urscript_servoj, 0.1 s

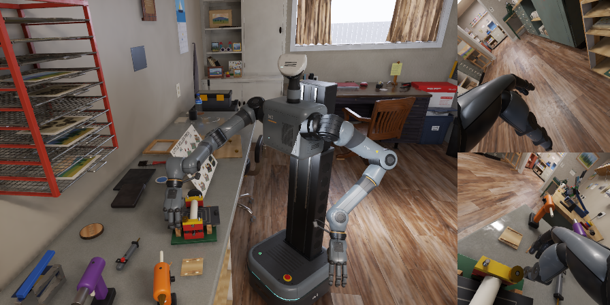R joints 64 16 -47 59 59 -58 -6, 719 49 870, 1 1 -100, 64 76 1, 29, tips 20 25 123, 26 71 125, 6 71 124, -13 40 67. L joints -53 37 -9 116 -21 -42 84, 241 436 632, 0 -1 -100, -71 -70 1, 96, tips 17 13 122, 29 -106 123, 6 -107 125, -18 -107 121. Torso joints 604. Base. Camera 1058 925 1568, -51 -76 -41, -82 57 -4
servoj([1.1212, 0.2780, -0.8201, 1.0331, 1.0320, -1.0186, -0.1002]) # right
rq_move(178) # right
set_thumb([0.020, 0.025, 0.123]) # right
set_index([0.026, 0.071, 0.125]) # right
set_middle([0.006, 0.071, 0.124]) # right
set_ring([-0.013, 0.040, 0.067]) # right
servoj([-0.9165, 0.6445, -0.1645, 2.0219, -0.3673, -0.7416, 1.4682]) # left
rq_move(0) # left
set_thumb([0.017, 0.013, 0.122]) # left
set_index([0.029, -0.106, 0.123]) # left
set_middle([0.006, -0.107, 0.125]) # left
set_ring([-0.018, -0.107, 0.121]) # left
set_torso([0.604])
set_base([0.000, 0.000, 0.0000])

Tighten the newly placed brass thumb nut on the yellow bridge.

servoj([1.0220, 0.3691, -0.8267, 1.2512, 0.9778, -1.0579, 0.0044]) # right
rq_move(127) # right
set_thumb([0.029, 0.006, 0.124]) # right
set_index([0.026, 0.072, 0.125]) # right
set_ring([-0.013, 0.040, 0.066]) # right
servoj([-0.9265, 0.6400, -0.1614, 2.0280, -0.3771, -0.7362, 1.4720]) # left
